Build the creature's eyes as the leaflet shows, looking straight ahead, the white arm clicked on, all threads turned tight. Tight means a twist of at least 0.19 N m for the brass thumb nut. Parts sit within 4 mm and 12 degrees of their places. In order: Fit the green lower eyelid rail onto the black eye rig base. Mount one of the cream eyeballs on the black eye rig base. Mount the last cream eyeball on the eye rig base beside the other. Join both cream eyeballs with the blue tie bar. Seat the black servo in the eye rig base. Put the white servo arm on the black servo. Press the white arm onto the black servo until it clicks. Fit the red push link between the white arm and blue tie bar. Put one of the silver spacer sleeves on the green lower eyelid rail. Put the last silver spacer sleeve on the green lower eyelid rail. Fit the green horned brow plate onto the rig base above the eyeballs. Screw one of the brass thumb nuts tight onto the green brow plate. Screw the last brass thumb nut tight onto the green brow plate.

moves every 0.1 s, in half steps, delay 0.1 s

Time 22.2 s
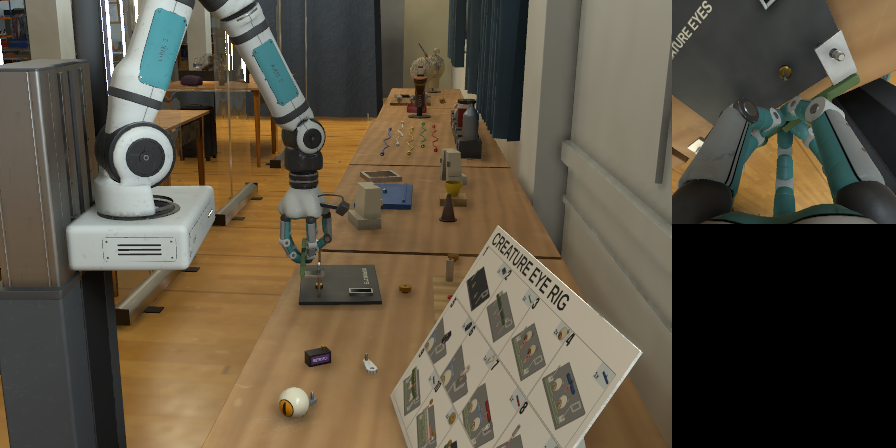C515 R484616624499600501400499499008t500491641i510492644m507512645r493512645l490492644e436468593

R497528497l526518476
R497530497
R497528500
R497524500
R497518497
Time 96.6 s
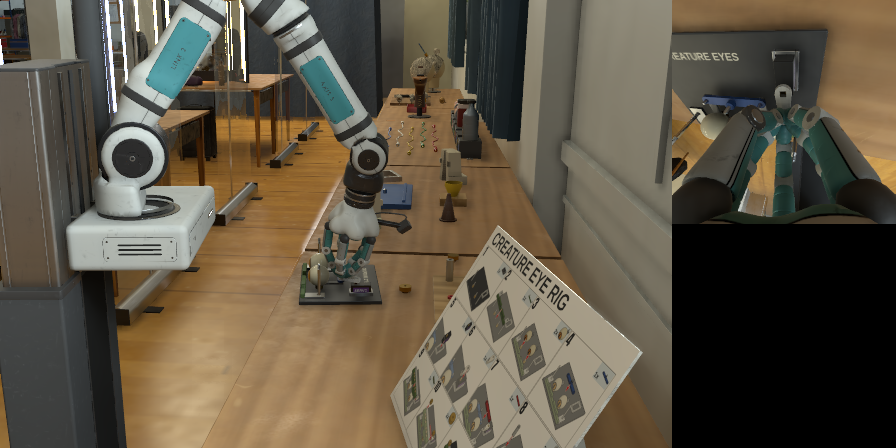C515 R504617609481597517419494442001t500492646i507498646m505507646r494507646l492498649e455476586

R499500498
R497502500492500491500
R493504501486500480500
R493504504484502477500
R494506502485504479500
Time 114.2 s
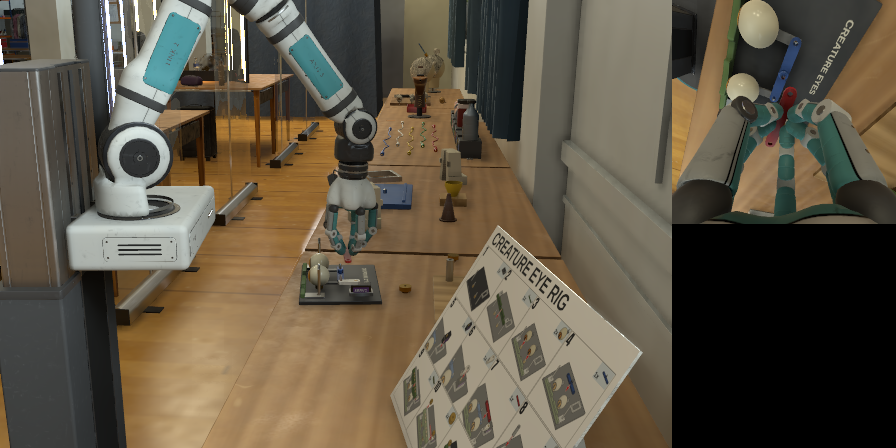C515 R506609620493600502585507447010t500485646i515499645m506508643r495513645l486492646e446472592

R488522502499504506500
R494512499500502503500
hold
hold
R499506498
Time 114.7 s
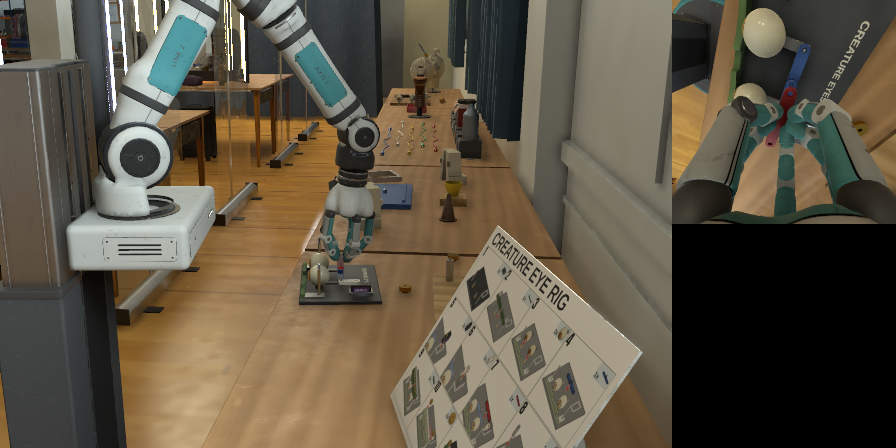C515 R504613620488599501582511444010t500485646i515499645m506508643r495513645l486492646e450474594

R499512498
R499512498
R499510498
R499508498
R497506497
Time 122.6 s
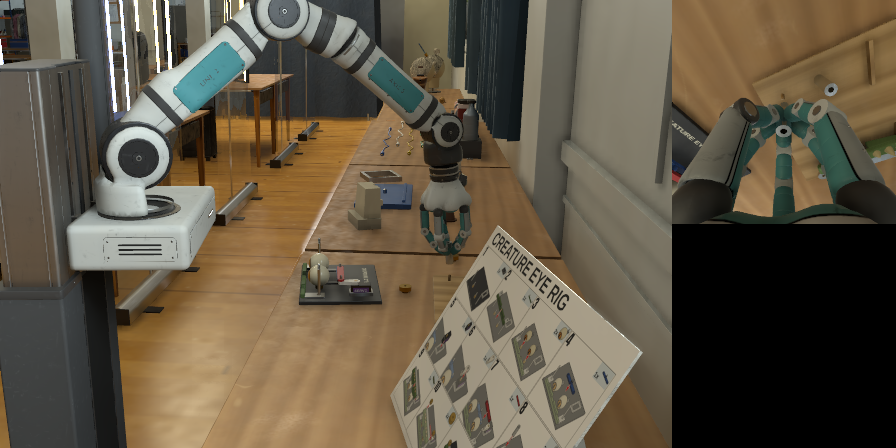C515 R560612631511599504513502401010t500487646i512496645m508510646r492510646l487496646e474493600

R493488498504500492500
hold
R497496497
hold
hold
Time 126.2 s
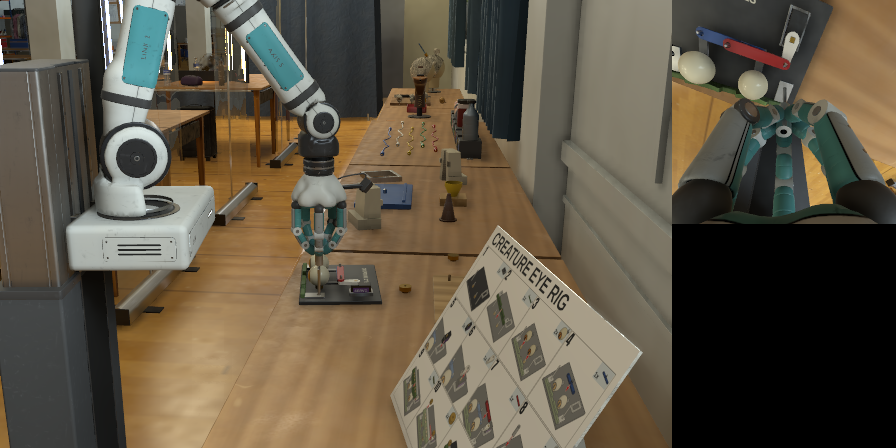C515 R492605605500600502443501418010t500487646i512497645m508511646r492511646l487497646e429466584

R499510498
R499516498
R497522497
R499528496
R500532497
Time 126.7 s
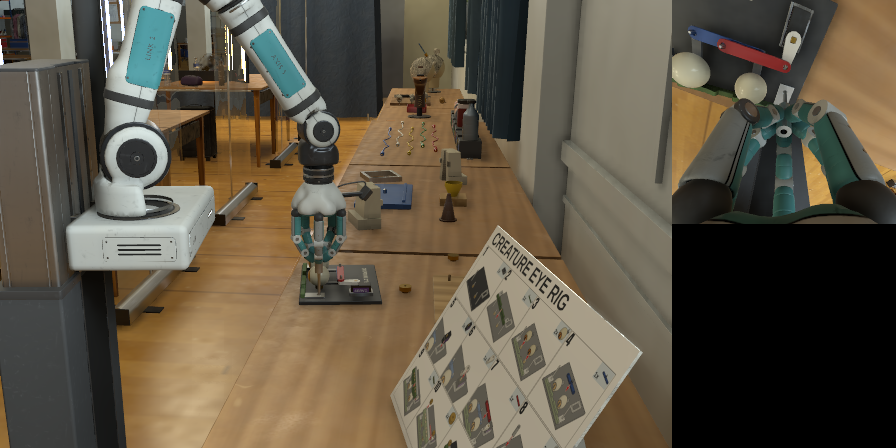C515 R492609605499600502443501418010t500487646i512497645m508511646r492511646l487497646e433466585

R499534498
R499532498
R499524498
R499518498
R499512498
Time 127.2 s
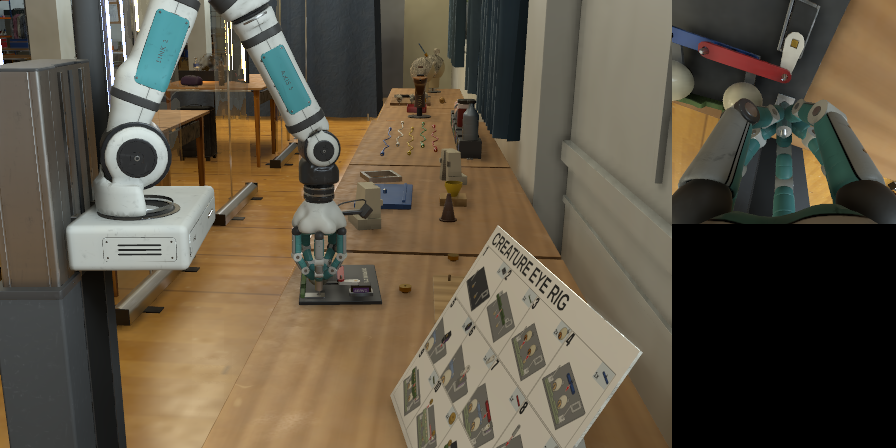C515 R492618605500600502443501418010t500487646i512497645m508511646r492511646l487497646e441469588

R499508498
hold
hold
hold
Rt500503498i494501497m496496497r504495497l506502497
Rt500499500i499500500m500499500r500499500l501500500
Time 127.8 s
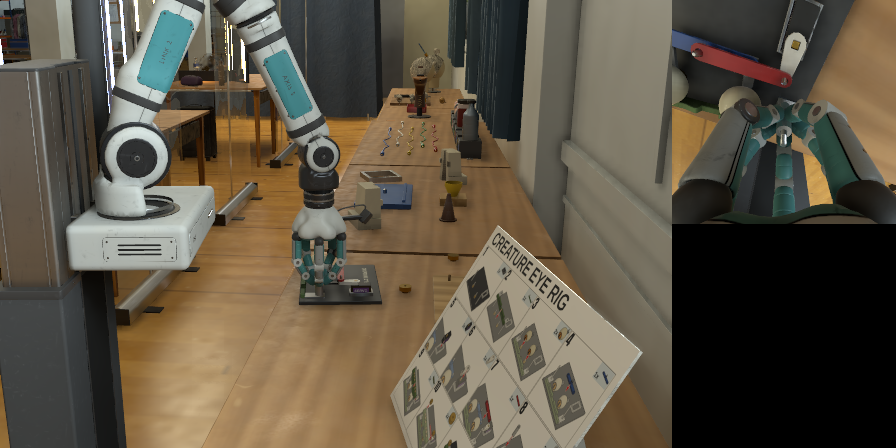C515 R492620605500600502443501418010t500487646i512497645m508511646r492511646l487497646e443470588

Ri501500500m500501500r500501500l499500500
Rm500501500r500501500
Rt500500499i501500499m500501499r500501499l499500499
Rt500499499m501501499r499501499
Rt500495500i505498500m503504500r497504500l495498500
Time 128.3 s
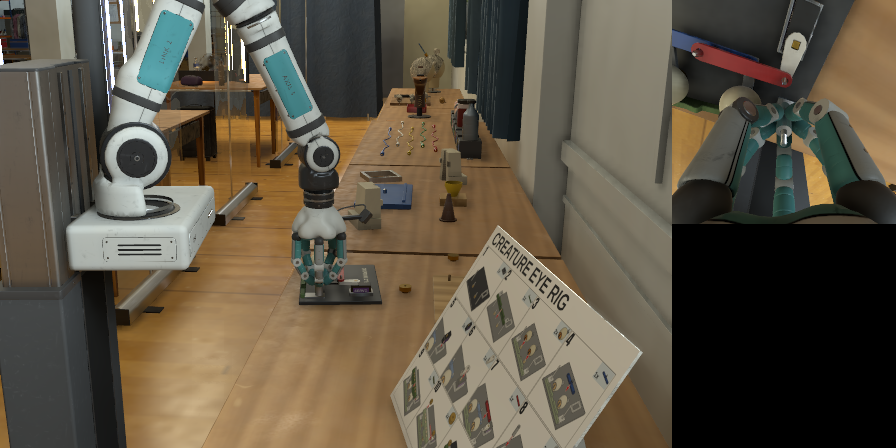C515 R492620605500600502443501418014t500486646i514496646m509513646r491513647l485496646e443470588

Rt500494500m503504500r496505500
Rt500495501i504498501r497503501
Rm501502501
Ri502499501m501501501
hold
hold
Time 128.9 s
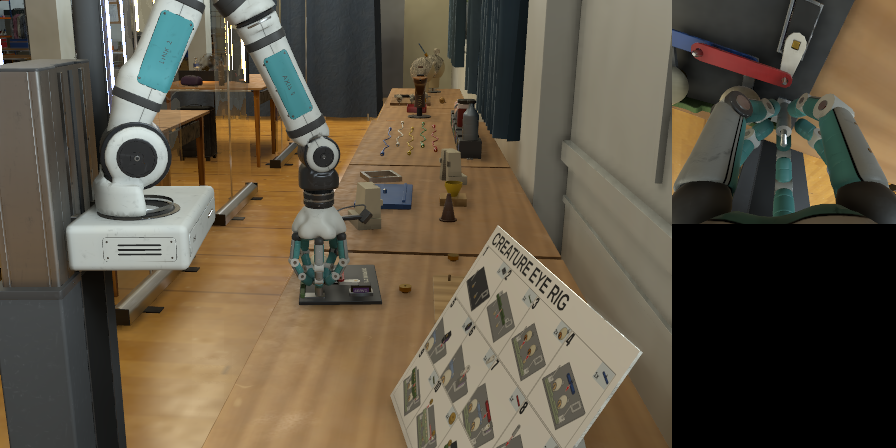C515 R492620605500600502443501418026t500479646i519494646m512517647r487517647l480494646e443470588

R500484497
R500468497t500498500i502499500m501501500r499502500l498499500
R503450497502500496500t500497500i503499500m502502500r499503500l497498500
R507438499502498490500
R517444504505496481500
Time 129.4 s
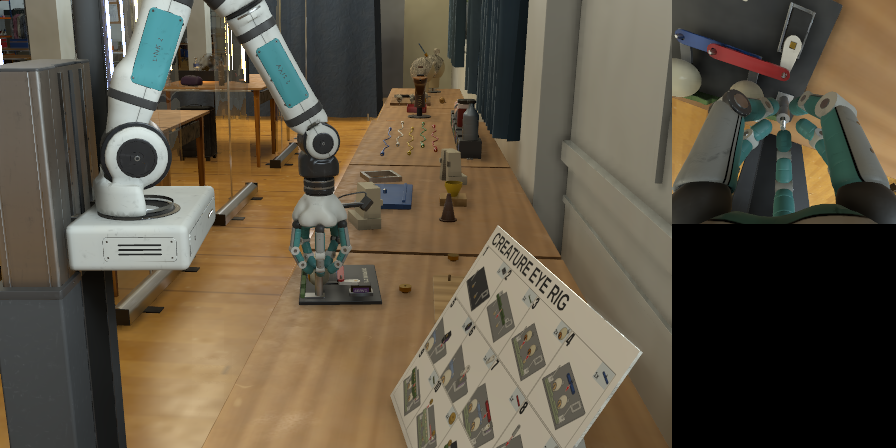C515 R493612605502600502444503417030t500477646i522493646m513518647r487519647l478493646e437468586

R530458508507496474500
R553470513507492474500
R576478520505488475500
R593484527503486479500
R600490529500484484500
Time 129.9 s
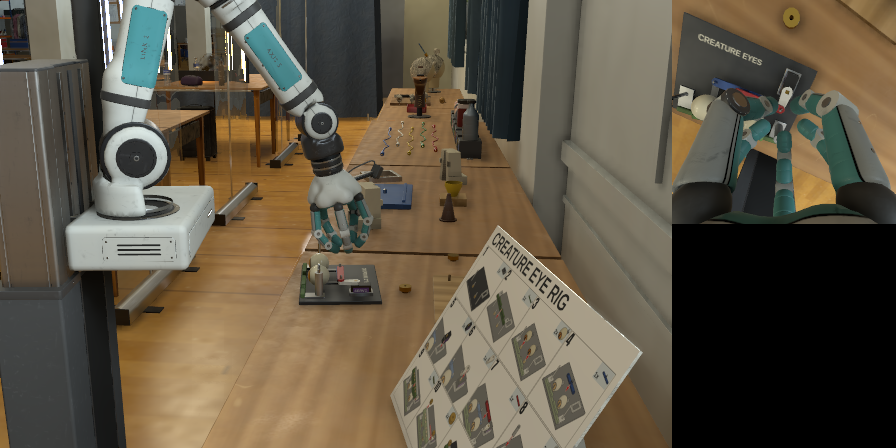C515 R508603610524597508453519414032t500476646i523493647m514519647r486520647l477492646e428465583

R604494528498484488500
R604496528496484493500
R602496529496484493500
R602498529496484493500
R601498528496484495500
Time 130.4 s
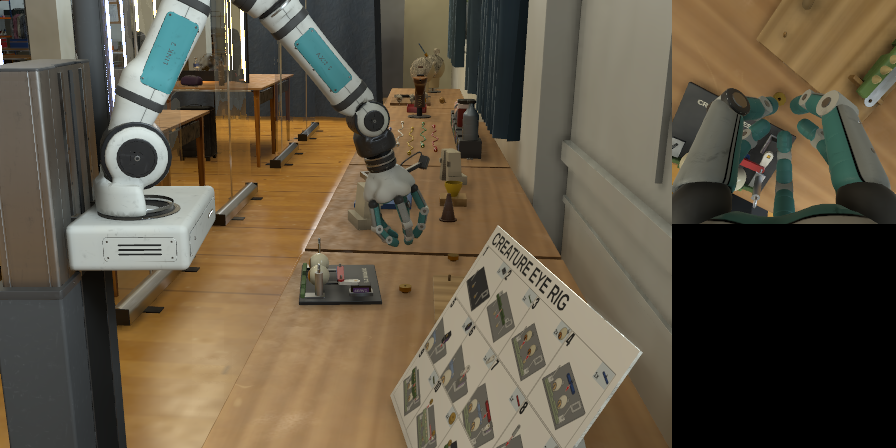C515 R538602619530595510468520407032t500476646i523493647m514519647r486520647l477492646e446471589

R601498528496486495500
R601498528495486494500
R595500527496486495500
R575512521497490497500
R551526515499494496500
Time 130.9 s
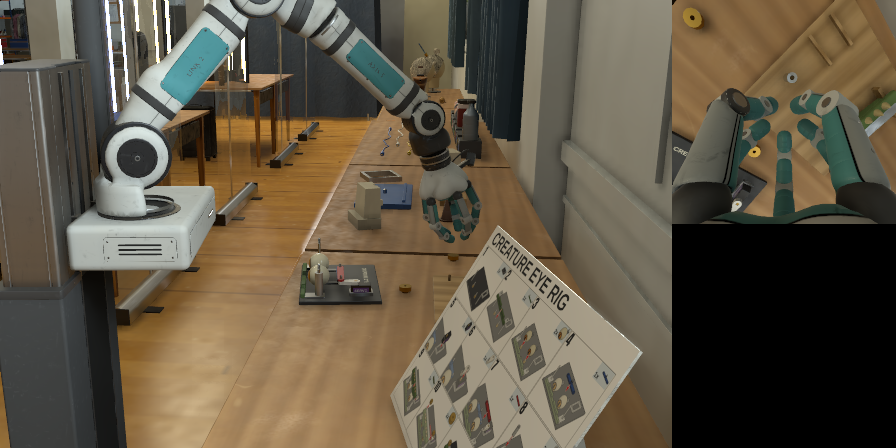C515 R565602627532594510482517403032t500476646i523493647m514519647r486520647l477492646e464483595

R528530508500496497500
R513524503
R504512499
hold
hold
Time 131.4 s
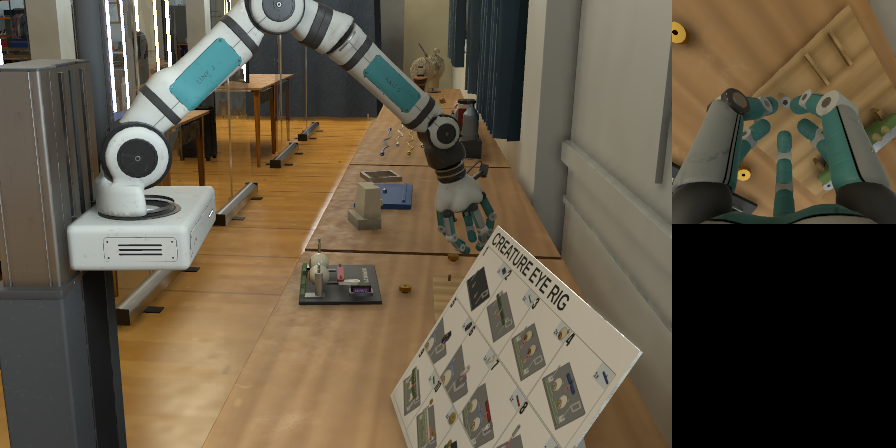C515 R572609629533594511484516403032t500476646i523493647m514519647r486520647l477492646e472490597

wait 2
R500502500498502504500
R503506500498504510500
R507512499497506515500
R510516499497506518500
R511522501495508522500
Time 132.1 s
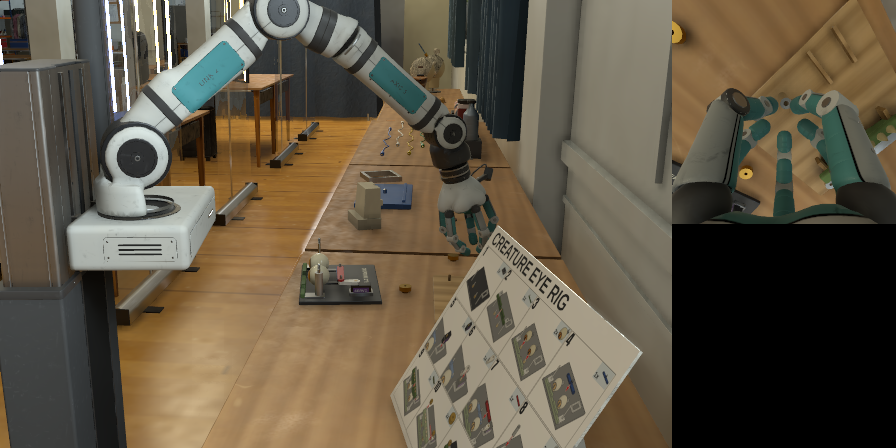C515 R572610629526596508481513403032t500476646i523493647m514519647r486520647l477492646e475493598

R513522503493510526500
R511520504495508525500
R508520501494508521500
R507522499494506515500
R503524500498504510500
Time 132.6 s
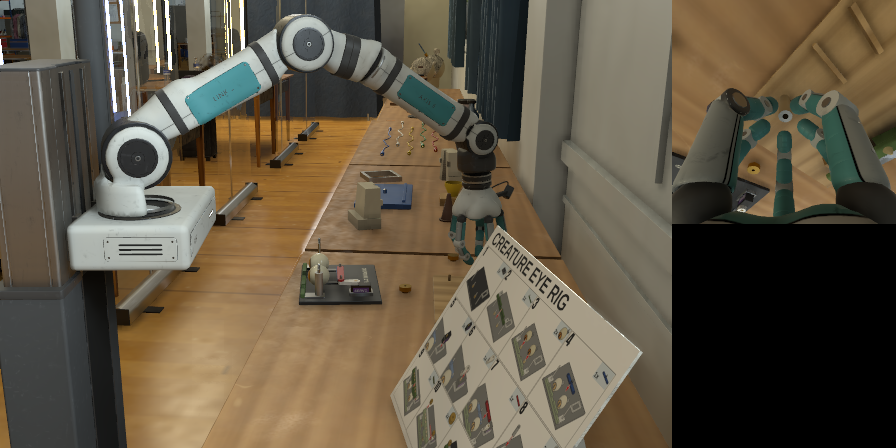C515 R575617629505600501471503404032t500476646i523493647m514519647r486520647l477492646e485508601

R500520500499502506500
R499512498
hold
hold
hold
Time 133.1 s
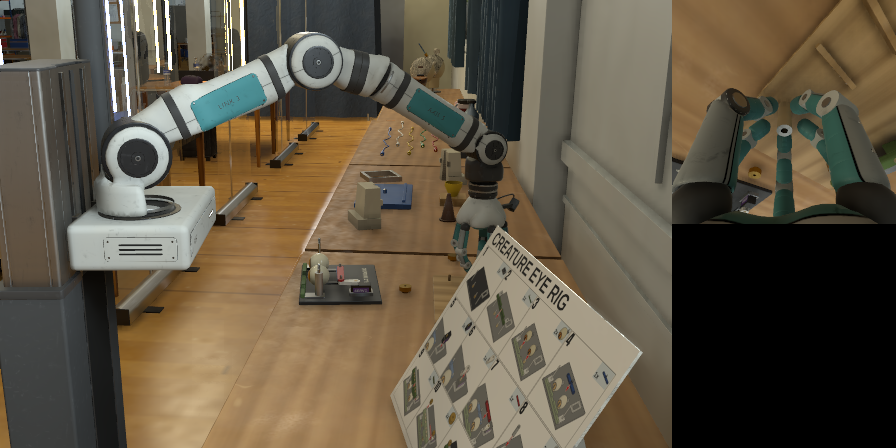C515 R576622630499600500469500405032t500476646i523493647m514519647r486520647l477492646e489514602

Rt500503500i497501500m497497500r502496500l502501500
Rt500506500i493502500m495494500r504493500l506502500
Rt500509500i490503500m494492499r506491499l509503500
Rt500505500i495501500m497495499r504495499l510503500
Rt500505500i495501499m497495499r503496499l505502500
Rt500501500i498500500m500499500r501499500l501500500
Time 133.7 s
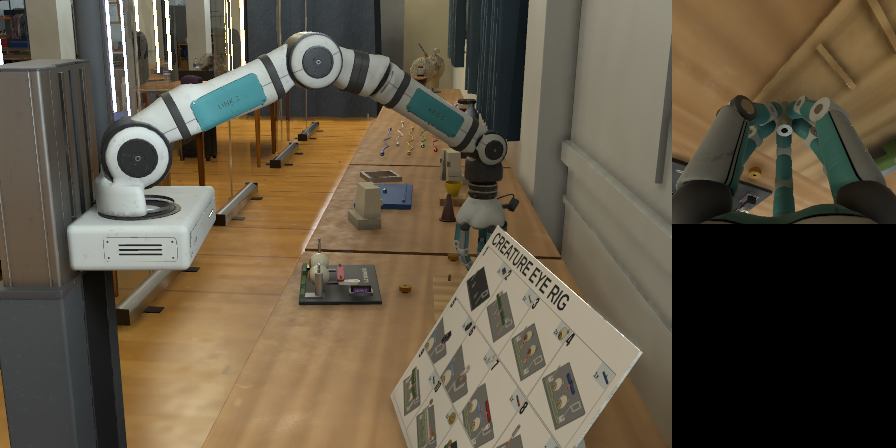C515 R576622630499600500469500405015t500484646i515495647m509513646r491512647l485495647e488514602

Rt500504497i492503496m496494496r505494496l505502496
Rt500509495i486505492m492489492r509488492l512504492
Rt500510494i485505490m491488491r509487490l513504491
Rt500509495m492489492r509488491l512504493
R499494498
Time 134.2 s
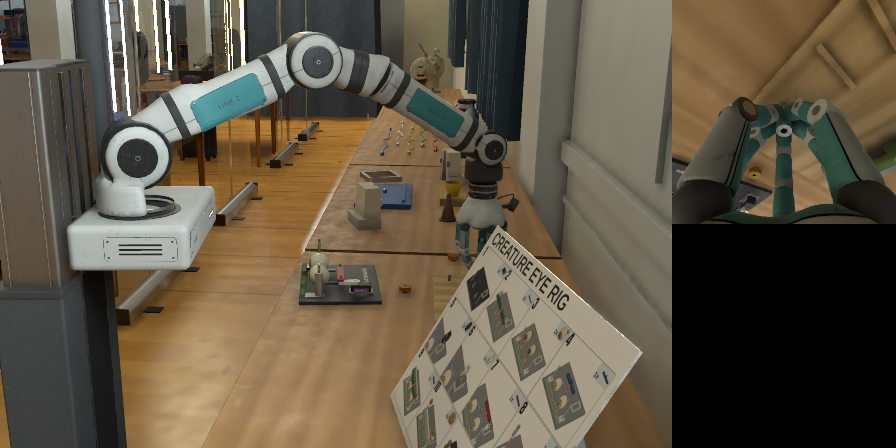C515 R576622630499600500469500405010t500486645i513495646m508510645r492510646l488496645e488514602

R499490498i486506491l512503493
R499480498500500497500t500509495m492489492
R496468498502500496500i485506491m491489492r510488491l513504492
R495462497502500493500i485506490r510488490
R491466495504500486500t500510494m491488491r510487490
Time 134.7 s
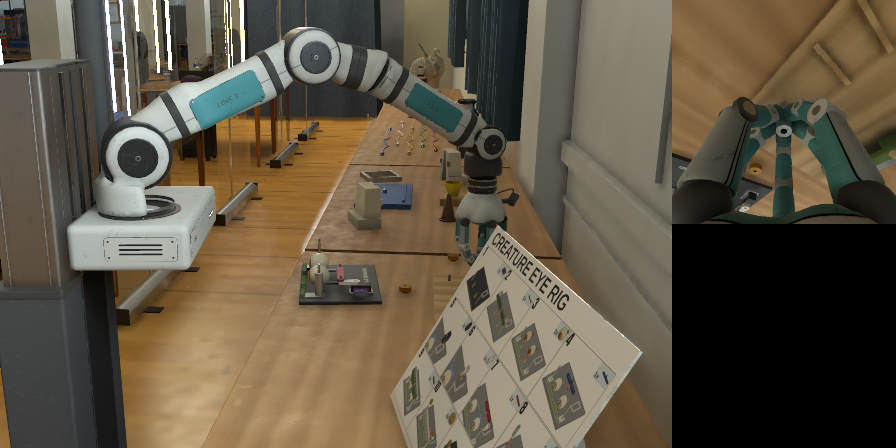C515 R576618630501600500469501405010t500486645i513495646m508510645r492510646l488496645e487511602

R489470496504500483500i484507490l514504491
R491474495506500485500
R492480496505500488500
R493486495502500490500
R496490498501500494500
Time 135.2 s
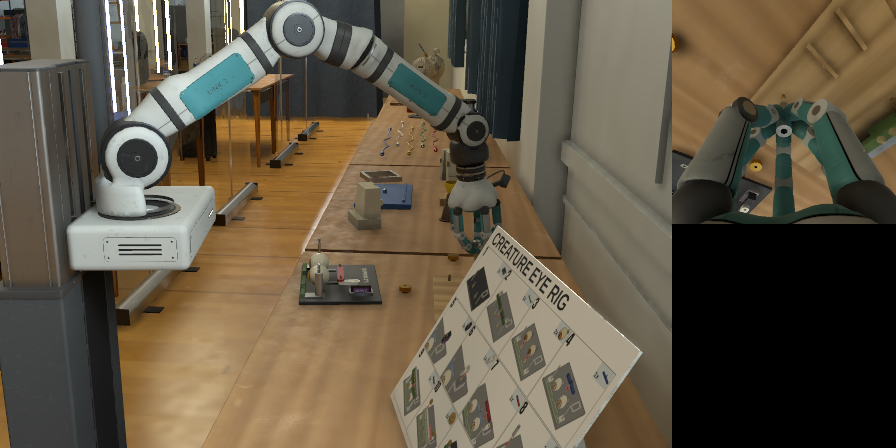C515 R574611629514599505470509405010t500487645i513495646m508510645r492510646l488496645e480500599

hold
hold
hold
R484492500503498497500r511487489l513503492
R470484504503496495500
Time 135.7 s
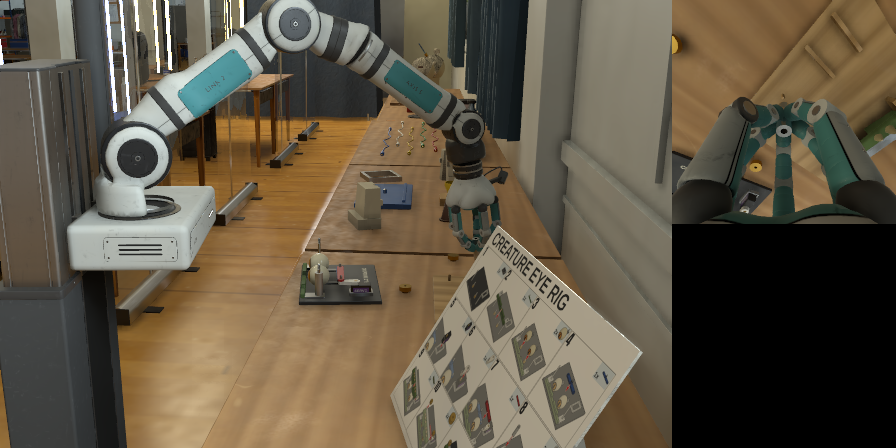C515 R574610629516599505470510405010t500487645i513495646m508510645r492510646l488496645e479498599

R452474508504494492500
R438468513504492489500
R420462517505490488500
R404460520505490488500
R396464522504488489500
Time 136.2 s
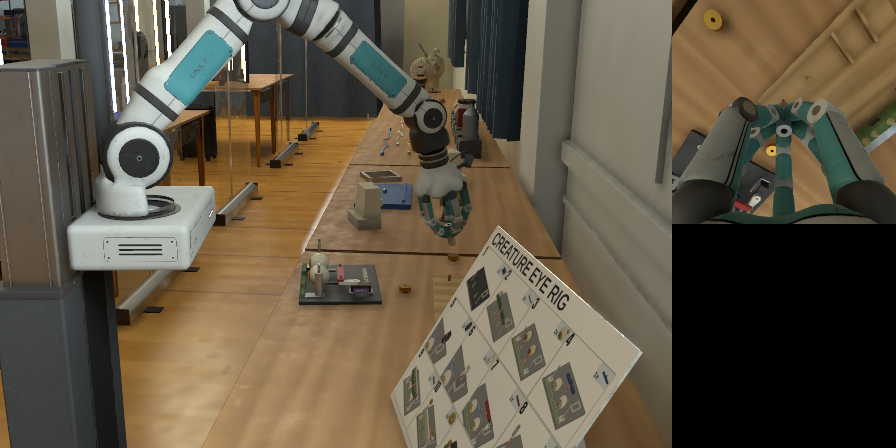C515 R558602633526596511479516404010t500487645i513495646m508510645r492510645l488496645e466485598

R394470523502486490500
R396480525503488495500
R393488524502488499500
R393494524498486504500
R394496526496486508500
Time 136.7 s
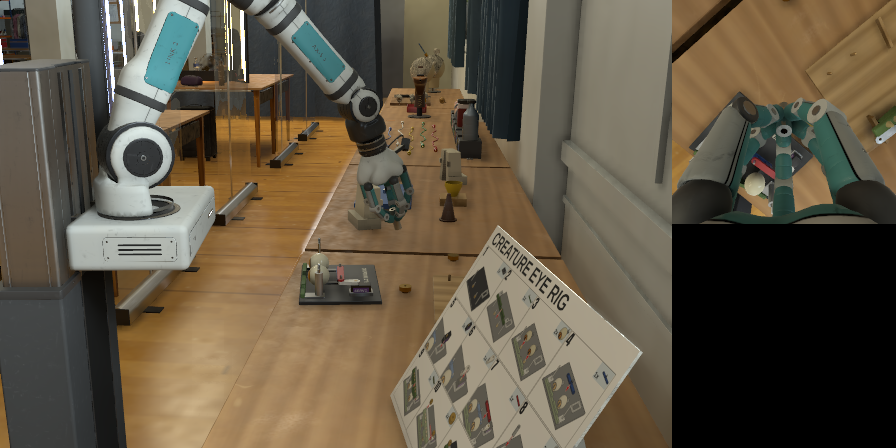C515 R528596641530594516492519402010t500487645i513495646m508510645r492510645l488496645e443471594

R394498526492488515500
R397498526487488522500
R408498524484488524500
R420500520485490526500
R438504516486492524500
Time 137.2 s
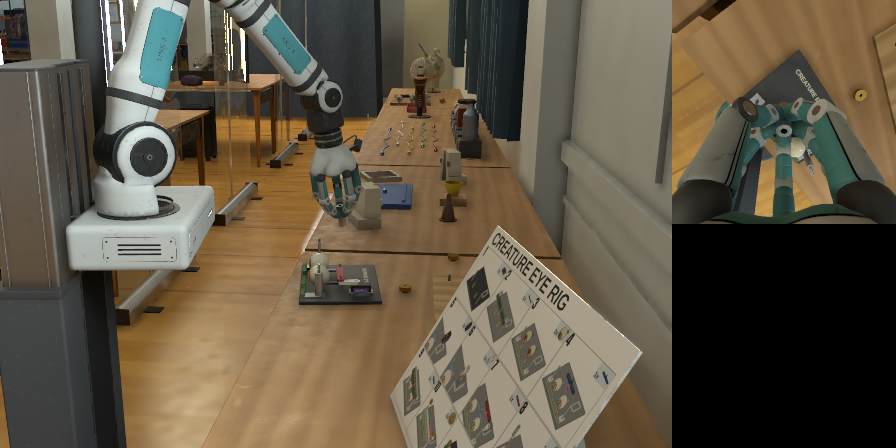C515 R501596648513599508501508400010t500487645i513495646m508510645r492510645l488496645e433468594

R451510513488494520500
R470518507493496511500
R486522502497498505500i483507489l512503493
R494512499
hold
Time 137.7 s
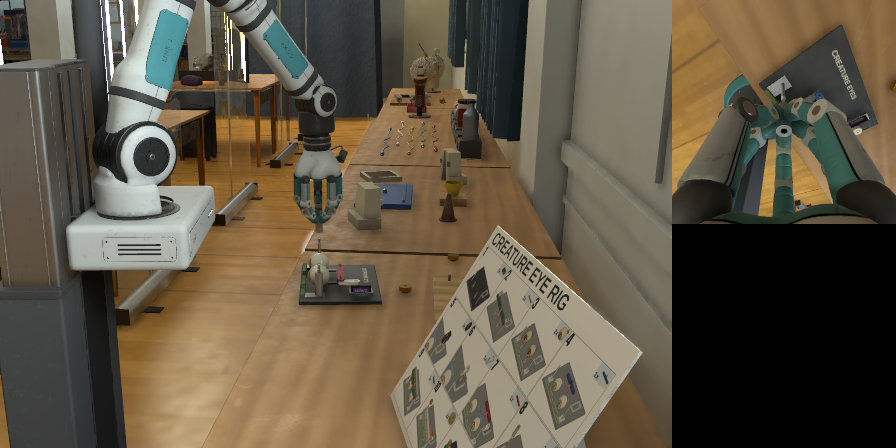C515 R491601650501600500505500400010t500487645i513495646m508510645r492510645l488496645e434469598

R499498498501500502500
hold
hold
R500506500
R501512502
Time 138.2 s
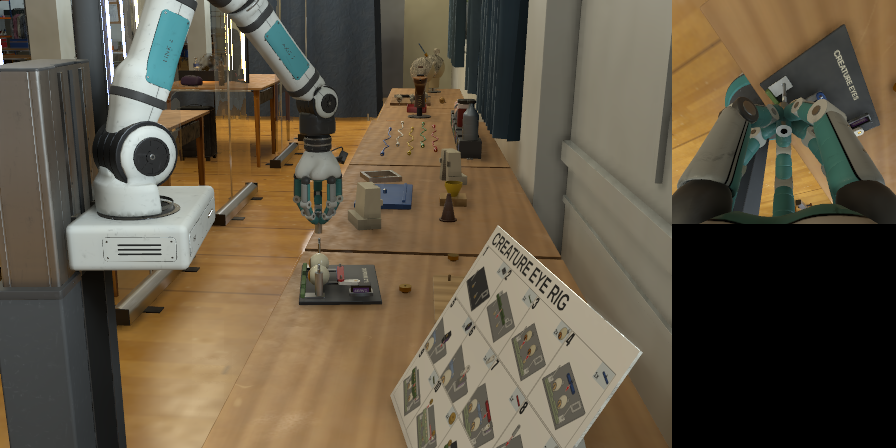C515 R491601650500600501505501400010t500487645i513495646m508510645r492510645l488496645e435469599

R500512500
R499508498
R499506498
R499506498
R499506498r512487489l512502493
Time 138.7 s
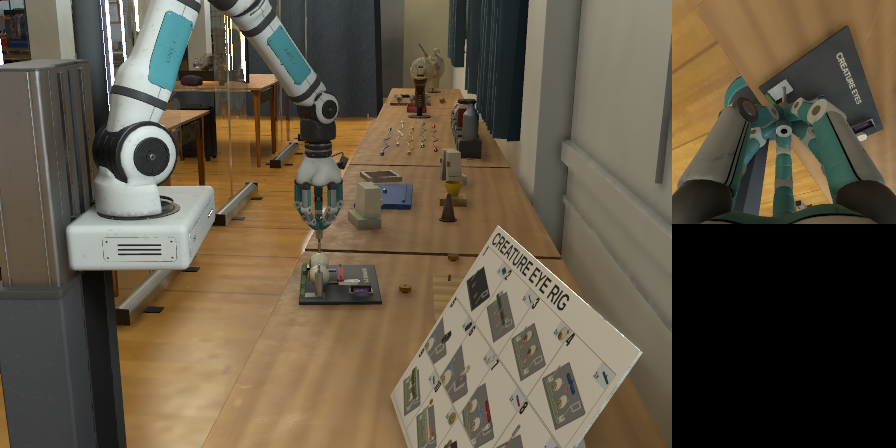C515 R491604650500600501505501400010t500487645i513495646m508510645r492510645l488496645e437470601

R499506498
R499508498
R499510498
R497516497
R497522497
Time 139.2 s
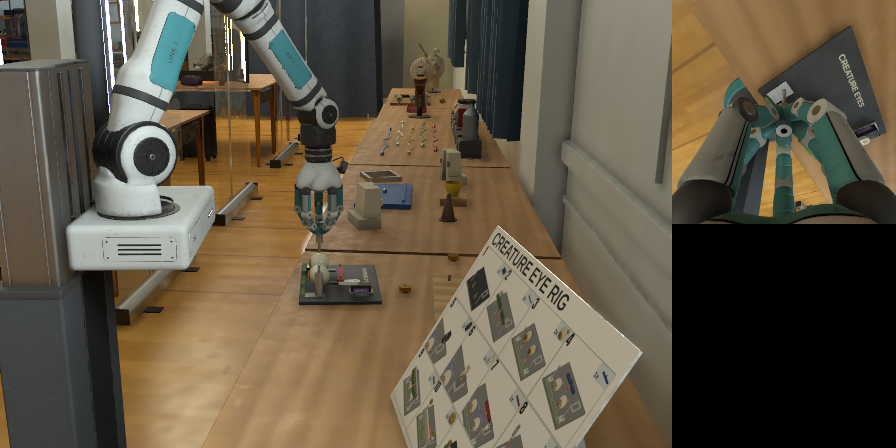C515 R491607650500600501505501400010t500487645i513495646m508510645r492510645l488496645e438471602

R500528497
R500534497
R499534498
R499530498
R499524498
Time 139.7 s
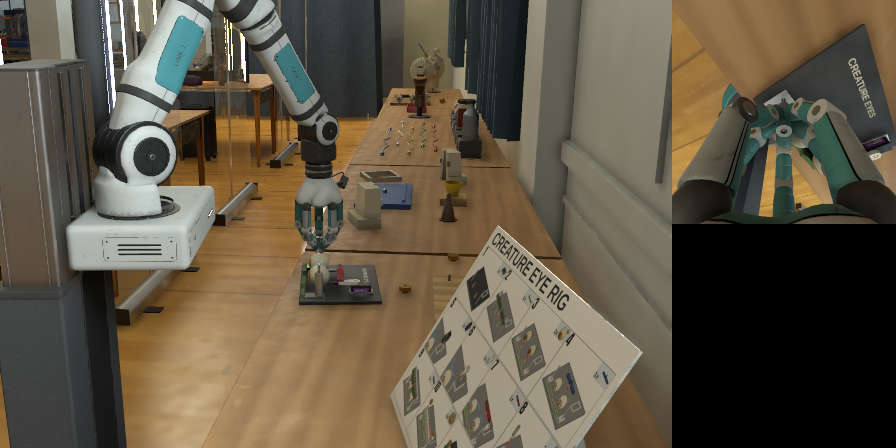C515 R491616650500600501505501400010t500487645i513495646m508510645r492510645l488496645e443474606

R499518498i483508488l511502494
R499512498
R499506498
R499502498
hold
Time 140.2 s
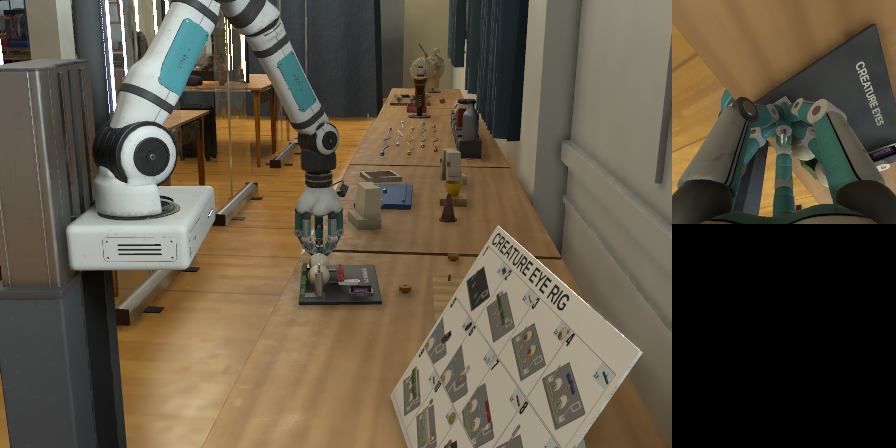C515 R491620650500600501505501400010t500487645i513496646m507510645r492510645l488496645e446476608

hold
Rt500507496i487506492m493491494r509490492l509502495
Rt500502499i495502498m498497498r503496498l503501499
Rt500499500i501500500m501500500r500501500l499500500
hold
Rm500500499r500500499
Rt500499499i501500499m500501499r500500499l499499499
Rt500497500i503499500m502503500r498502500l497499500
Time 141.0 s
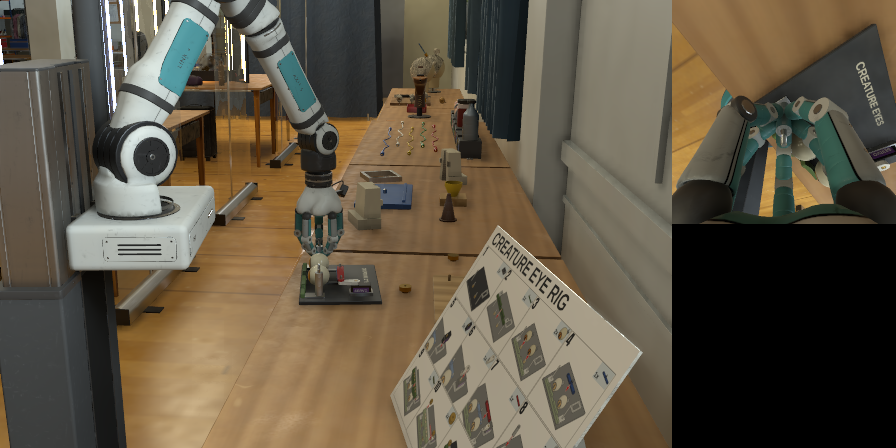C515 R491620650500600501505501400013t500485646i514495646m509511645r491512646l486496645e446476608

Rt500496500i504499500m502503500r498503500l496498500
Rt500498500i503499500r498503500l497499500
Rt500498500i502499500m502502500r498503500l498499500
Rt500498501i502500501m502502501l498499501
Ri502500501r499502501
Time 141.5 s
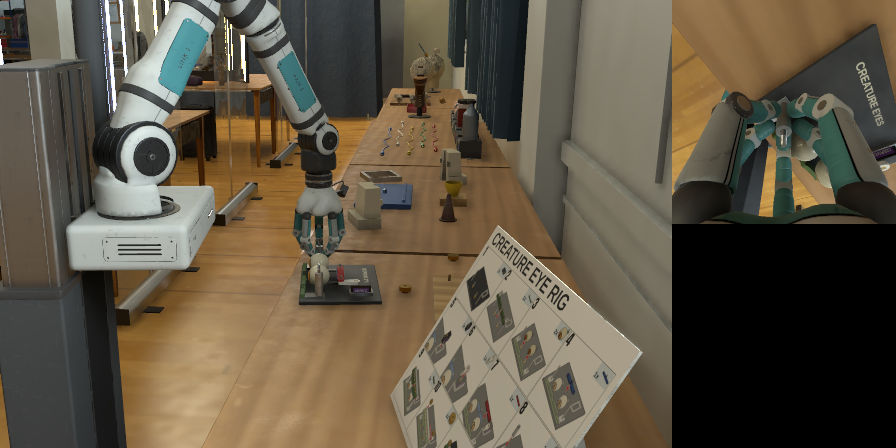C515 R491620650500600501505501400022t500481645i518494646m511515645r488515646l482494645e446476609

Rm501502501
Rl499500501
hold
R499496498
R499482498
R499466496500498497500t500498500i502499500m501502500r499502500l498499500
R507450489502490496500t500494500i505498500m503504500r497505500l495498500
R516442482502480493500t500491500i508497500m505507500r495507500l492497500
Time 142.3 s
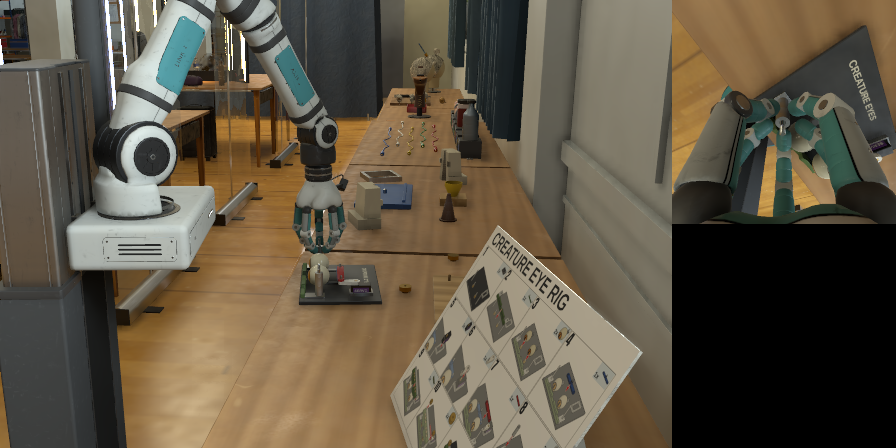C515 R492616650501600501506501400027t500478646i520494647m513518646r487517646l480493647e443475607

R528456471503468487500t500489500i510497500m507509500r494509500l490497500
R536476462504458483500t500489500i511496500m507510500r493509500l489497500
R542488460503454482500t500489500i512496500m507510500r493510500l488497500
R544490459502454480500t500489500i512496500m507510500r493510500l488496500
R544492459499454480500t500489500i512496500m507509500r493510500l488496500
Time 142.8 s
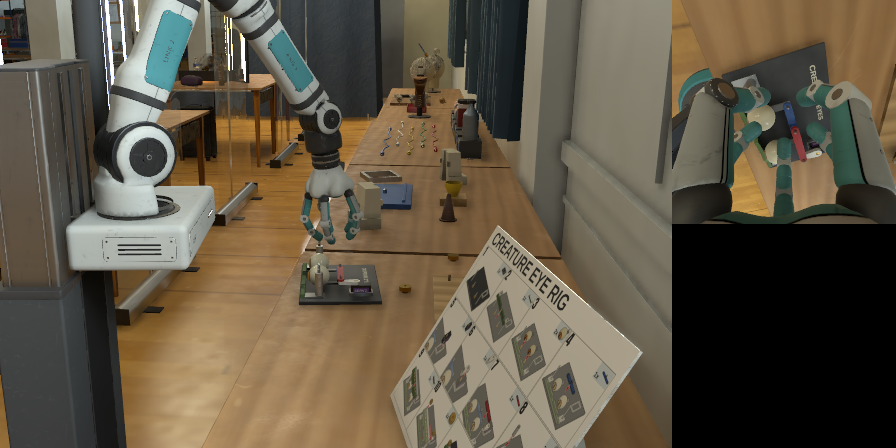C515 R501607641514599507541501409059t500462646i535489647m522530646r478530646l465489647e438470597

R545490457497452481500t500489500i511496500m507509500r493510500l489496500
R544492456495450481500t500489500i511496500m507509500r493510500l489496500
R548492455492450481500t500489500i511497500m507510500r493509500l489496500
R550492453487448482500t500489500i511497500m507510500r493509500l489496500
R551494452484448484500l492498500
